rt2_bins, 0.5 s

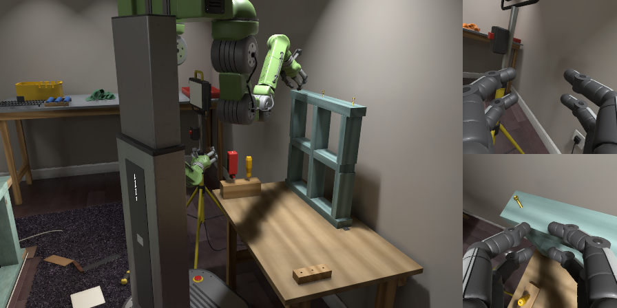R 633 22 544, 72 17 -67, 8 -98 -16, 20, tips 19 -19 147, 18 18 147, -18 18 146, -18 -18 146. L 378 371 180, 77 62 15, 58 -78 24, 58, tips 18 37 147, 18 -37 146, -18 -37 146, -18 37 147. Base. Camera -623 -1039 743, 60 73 -31, 77 -64 1

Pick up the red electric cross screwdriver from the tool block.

0 77 78 78 150 164 109 214 128 128 128 128 128 128 128 128 128 128 128 128 142 83 190 112 166 175 138 128 128 128 128 128 128 128 128 128 128 128 128 128 128 128
